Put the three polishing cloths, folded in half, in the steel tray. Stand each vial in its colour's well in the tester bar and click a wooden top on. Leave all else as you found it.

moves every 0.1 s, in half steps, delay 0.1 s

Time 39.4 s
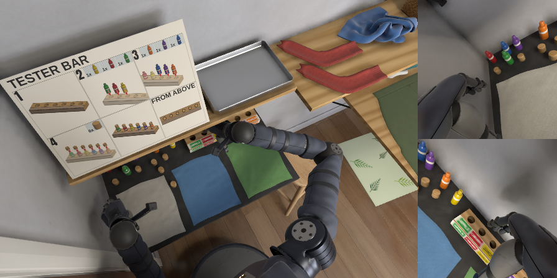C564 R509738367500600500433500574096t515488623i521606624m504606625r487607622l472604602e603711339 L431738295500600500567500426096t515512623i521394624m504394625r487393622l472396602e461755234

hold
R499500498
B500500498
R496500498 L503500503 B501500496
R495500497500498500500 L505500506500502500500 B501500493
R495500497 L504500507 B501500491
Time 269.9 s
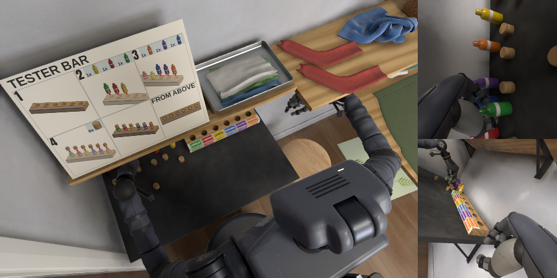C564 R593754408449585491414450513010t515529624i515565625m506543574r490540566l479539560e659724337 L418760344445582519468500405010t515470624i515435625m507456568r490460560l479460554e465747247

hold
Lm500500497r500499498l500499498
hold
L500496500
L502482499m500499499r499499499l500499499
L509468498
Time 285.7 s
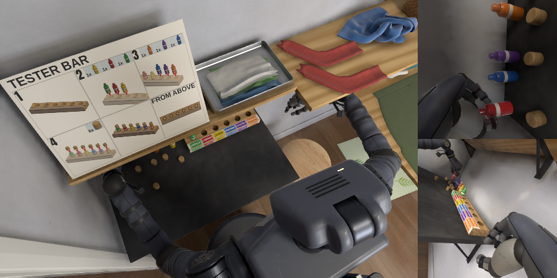C564 R593754408449585491414450513010t515529624i515565625m506543574r490540566l479539560e659724337 L404751344437577511483500401011t515472624i516436625m507455563r490458556l478458551e469748260

L569490486e541520487
L570494493500502500500e545518494
L569496505500504500500e531512490
L570498515500506500500e507504484
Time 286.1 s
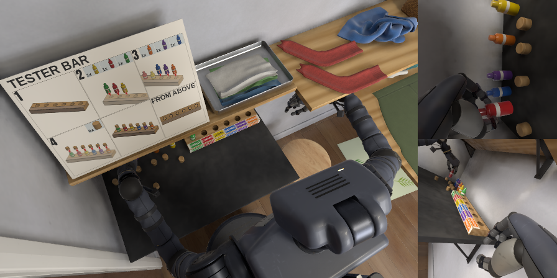C564 R593754408449585491414450513010t515529624i515565625m506543574r490540566l479539560e659724337 L421749341437577512481500402011t515472624i516436625m507455563r490458556l478458551e479752256

L568500522499506498500e506504492
L566500526500506500500e514504504
L567498530500508500500e503500500
L568500529500508500500e500500503
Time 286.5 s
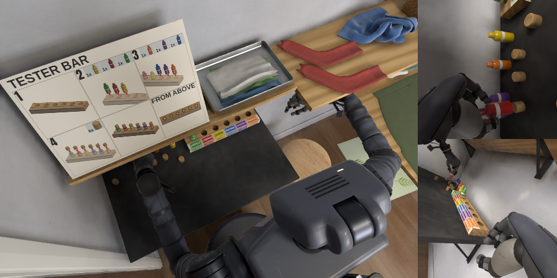C564 R593754408449585491414450513010t515529624i515565625m506543574r490540566l479539560e659724337 L436749347437577515476499403011t515472624i516436625m507455563r490458556l478458551e480753255

L567498527502508499500e504500507
L567500527500508497500e495498507
L567498527500508500500e499498511
L567498530500508500500e499498514
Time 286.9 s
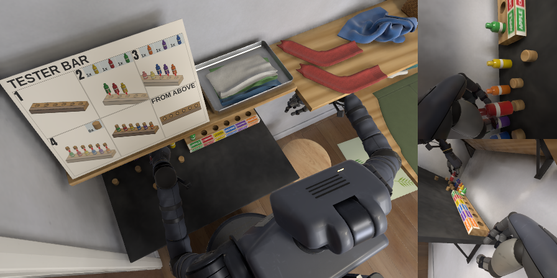C564 R593754408449585491414450513010t515529624i515565625m506543574r490540566l479539560e659724337 L451749353438577518471500404011t515472624i516436625m507455563r490458556l478458551e480753257

L567498530502508499500e494496518
L566500529502508499500t503489497r499499500e501498520
L567500530500508500500e496496524
L567500533500508500500e495492525
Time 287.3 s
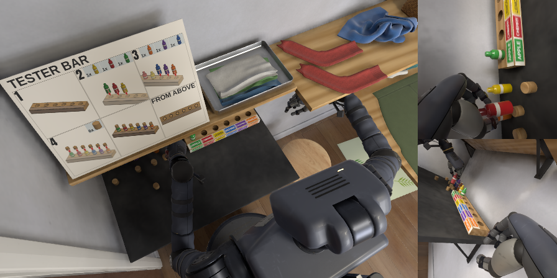C564 R593754408449585491414450513010t515529624i515565625m506543574r490540566l479539560e659724337 L467748360440577522465500406011t516471624i516436625m507455563r490457556l478458551e480752261

L565500531502508499500e489490527
L565500531502508499500e480488529
L564500530502506499500e484486534
L565498531502506499500t500489498e492486538
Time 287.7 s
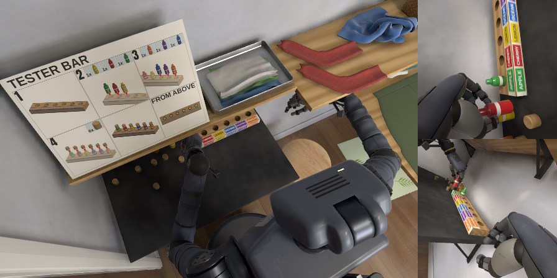C564 R593754408449585491414450513010t515529624i515565625m506543574r490540566l479539560e659724337 L481749367441577526460501408011t517471624i516436625m507455563r490457556l478458551e477749268

L564500535503508500500e488482542
L561500538502508499500e482476547
L550502544e482470557
L541504552e499474558
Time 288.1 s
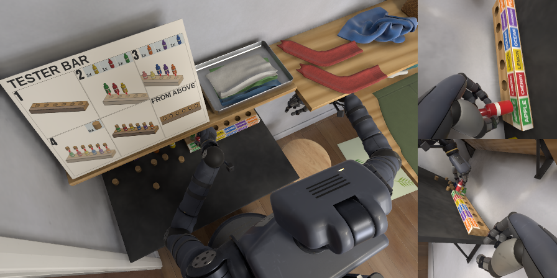C564 R593754408449585491414450513010t515529624i515565625m506543574r490540566l479539560e659724337 L493749375442576529456502410011t516471624i516436625m507455563r490457556l478458551e475746276

L527506553e513484547
L513508547
L503508534
L498508523
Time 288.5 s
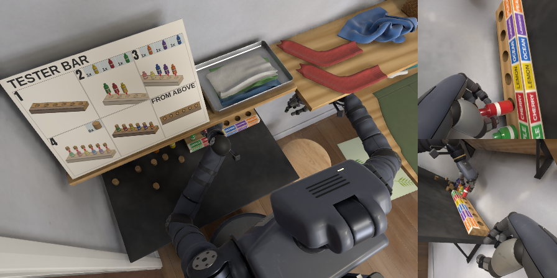C564 R593754408449585491414450514010t515529624i515565625m506543574r490540566l479539560e659724337 L498751386443577529456502410011t516471624i516436625m507455563r490457556l478458551e477741288

L496506511
hold
L499500498501500502500
hold
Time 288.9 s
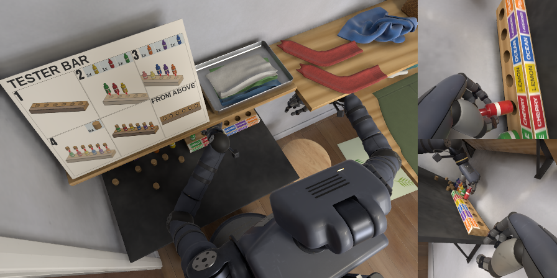C564 R593754408449585491414450513010t515529624i515565625m506543574r490540566l479539560e659724337 L498751388443576530456502410011t516471624i516436625m507455563r490457556l478458551e477741288

hold
L500500500498500501500
L500500500495500504500
L500500500495500504500t500489497
